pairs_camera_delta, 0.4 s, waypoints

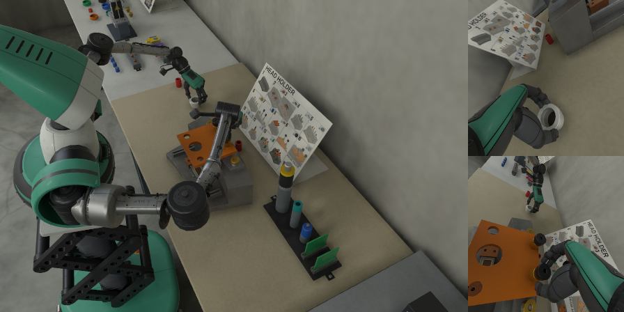R -25 -74 1340, 3 68 73, 2 -73 68, 38, tips 15 20 124, 23 74 126, 7 73 125, -10 41 65, -22 40 57. L -178 -260 1771, 1 67 74, -83 -40 38, 50, tips 16 -15 124, 24 -79 125, 6 -80 125, -10 -43 56, -22 -42 51. Base. Camera 1168, -1 -67 -74

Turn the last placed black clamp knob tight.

R: position x=-1 y=-1 z=+1 rotation rx=-0.7 ry=-35.9 rz=-38.8 grip=-11 thumb thumb_x=+0 thumb_y=+4 thumb_z=+0 index index_x=+0 index_y=-8 index_z=-1 middle middle_x=+0 middle_y=-5 middle_z=+0 ring ring_x=+0 ring_y=+0 ring_z=+1 little little_x=+1 little_y=-1 little_z=+2 | L: position x=+0 y=+0 z=+0 grip=-15 thumb thumb_x=+3 thumb_y=-36 thumb_z=-10 index index_x=-2 index_y=+20 index_z=-4 middle middle_x=+0 middle_y=+19 middle_z=-5 ring ring_x=+0 ring_y=+0 ring_z=+0 little little_x=+0 little_y=+0 little_z=+0 | base forward=+0 left=+0 turn_left=+0.0
